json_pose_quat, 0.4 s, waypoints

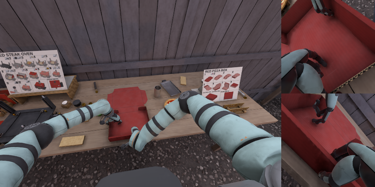R 367 -14 21, 0 0 -100, 100 2 0, 13, tips 13 31 103, 18 57 105, 4 58 104. L 470 126 22, -6 38 -92, -15 91 38, 40, tips 12 -3 98, 13 -76 98, 5 -37 63. Base. Head -8 44. Camera 81 -11 697, 70 -10 -71, -14 -99 0
{"right": {"position": [0.367, -0.014, 0.021], "rotation": [0.002, 0.700, 0.714, 0.001], "gripper": 0.013, "thumb": [0.013, 0.031, 0.103], "index": [0.018, 0.057, 0.105], "middle": [0.004, 0.058, 0.104]}, "left": {"position": [0.470, 0.126, 0.022], "rotation": [0.015, 0.080, -0.978, -0.194], "gripper": 0.040, "thumb": [0.012, -0.003, 0.098], "index": [0.013, -0.076, 0.098], "middle": [0.005, -0.037, 0.063]}, "base": [0.000, 0.000, 0.000], "head": [-0.138, 0.769]}

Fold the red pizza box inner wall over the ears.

{"right": {"position": [0.368, -0.014, 0.019], "rotation": [-0.021, 0.699, 0.714, -0.021], "gripper": 0.000, "index": [0.018, 0.056, 0.105]}, "left": {"position": [0.469, 0.130, 0.014], "rotation": [0.017, 0.080, -0.975, -0.206], "gripper": 0.045, "index": [0.013, -0.085, 0.099], "middle": [0.005, -0.036, 0.062]}}
